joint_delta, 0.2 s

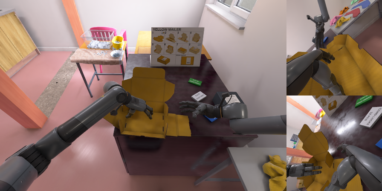R joints 74 78 -126 97 37 42 142, 526 -212 953, -20 97 -15, 83 9 -55, 96, tips 17 -36 107, 32 130 106, 6 131 107, -20 131 104. L joints 32 32 -39 103 67 -70 -40, 528 20 907, 7 -2 -100, -4 100 -3, 96, tips 17 18 119, 29 -106 123, 6 -107 125, -13 -40 67. Torso joints 720. Base. Head 0 46. Camera 132 0 1476, 70 0 -72, 0 -100 0

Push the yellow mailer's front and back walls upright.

R518459485453472524570500t500499499i500501500m500500500r500500500 L504508505545479476570500t500497502i500500500m500499500r500500500 T501 B500500500
